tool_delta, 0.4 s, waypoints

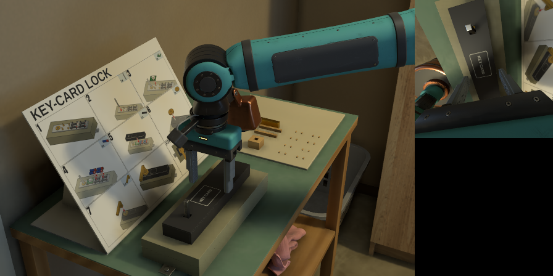R -4 607 889, 1 100 1, -88 0 47, 66. Camera 701, -1 50 87, 100 2 0

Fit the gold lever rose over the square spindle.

R345534494500501486500
